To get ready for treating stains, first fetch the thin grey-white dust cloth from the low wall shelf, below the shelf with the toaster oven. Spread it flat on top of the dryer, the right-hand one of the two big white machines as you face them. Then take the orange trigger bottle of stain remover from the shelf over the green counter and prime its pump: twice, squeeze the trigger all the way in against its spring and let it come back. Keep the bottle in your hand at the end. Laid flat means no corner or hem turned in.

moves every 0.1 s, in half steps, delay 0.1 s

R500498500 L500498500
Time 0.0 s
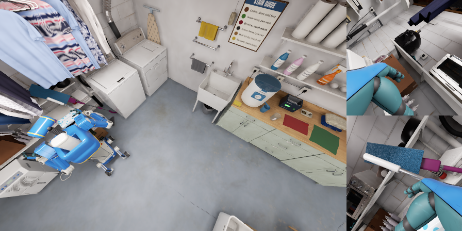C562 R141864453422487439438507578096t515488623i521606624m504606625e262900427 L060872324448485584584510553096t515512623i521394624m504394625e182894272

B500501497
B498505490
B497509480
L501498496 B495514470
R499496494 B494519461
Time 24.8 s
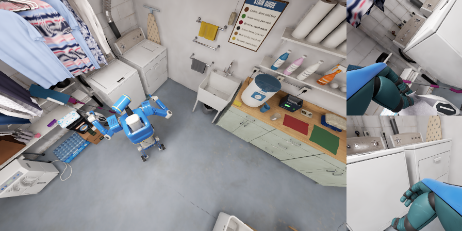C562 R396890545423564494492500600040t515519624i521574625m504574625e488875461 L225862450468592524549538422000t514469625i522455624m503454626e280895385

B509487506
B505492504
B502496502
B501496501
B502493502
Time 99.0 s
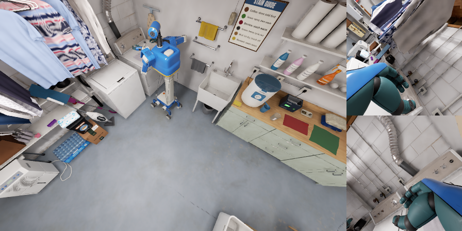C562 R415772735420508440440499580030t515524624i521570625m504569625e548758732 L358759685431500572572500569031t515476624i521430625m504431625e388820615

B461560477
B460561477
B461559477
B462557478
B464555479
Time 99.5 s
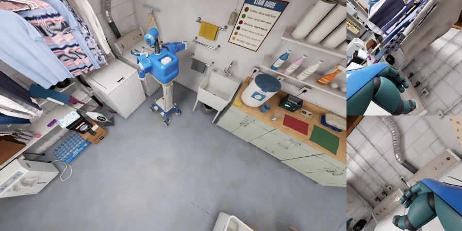C562 R418772701415509447447499585030t515524624i521570625m504569625e551758688 L357759656437500578578500563031t515476624i521430625m504431625e382820585

B466551480
B469546481
B472541484
B475536486
B479530488
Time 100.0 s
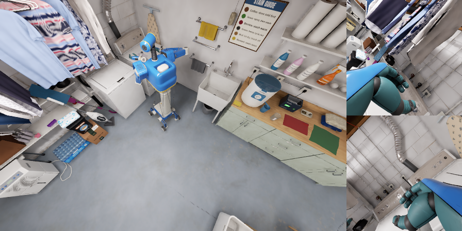C562 R419772676412509453453499588030t515524624i521570625m504569625e551757654 L355759635442500582582500558031t515476624i521430625m504431625e375820563

B484524490
B489517494
B494510497
B497503498
B496497495
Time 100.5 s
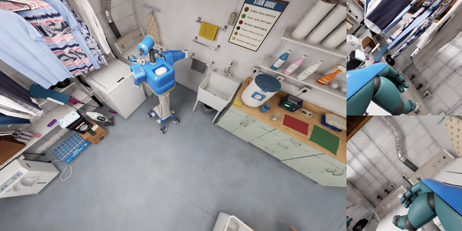C562 R419772667411509455455499589030t515524624i521570625m504569625e550757642 L354759627444500583583499556031t515476624i521430625m504431625e373820555

R507500505 B491494490
B484491483
B478488477
B472484471
B467482464
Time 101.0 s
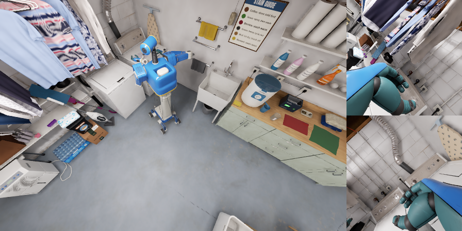C562 R437772666408509461461499592030t515524624i521570625m504569625e567757631 L370760631450501586586500550031t515476624i521430625m504431625e384820557

B462479459
B457477454
B452474449
B449473445
B445471441
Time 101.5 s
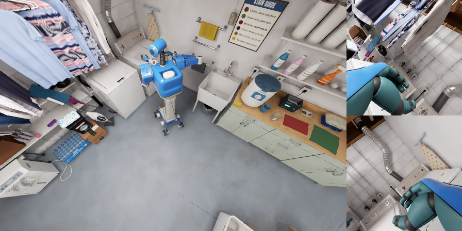C562 R483772656403509478478500597030t515524624i521570625m504569625e604757599 L410760634466501594594500534031t515476624i521430625m504431625e410820557

B442470439
B439469436
B436467432
B435467431
B434467431
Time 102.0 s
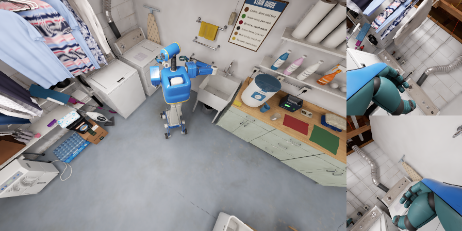C562 R541772628400509502502499600030t515524624i521570625m504569625e644758544 L465759624489500599599500511031t515476624i521430625m504431625e446820550

B433466430
B434466430
B435467431
B436467431
B438468433
